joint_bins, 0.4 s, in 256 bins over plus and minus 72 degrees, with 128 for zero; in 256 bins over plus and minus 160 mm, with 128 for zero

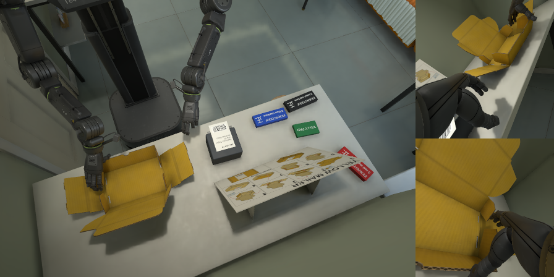R joints 20 14 -28 79 -11 -68 58, 567 -199 813, 3 -2 -100, 88 -46 4, 81, tips 13 -25 93, 18 106 92, 3 108 93, -11 104 93, -24 101 75. L joints 29 44 -61 95 29 -33 27, 513 157 830, 12 -7 -99, -86 49 -14, 52, tips 13 -7 105, 20 -72 105, 5 -72 105, -8 -34 56, -18 -33 50. Torso joints 823. Base. Camera 946 59 1740, -35 15 -92, 39 92 0

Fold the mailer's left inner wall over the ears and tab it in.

129 128 128 128 129 128 127 255 128 127 128 128 127 129 128 127 129 128 126 130 128 126 130 128 128 128 128 128 128 128 165 128 128 128 128 128 128 128 128 128 128 128 128 128 128 128 128 128 128 128
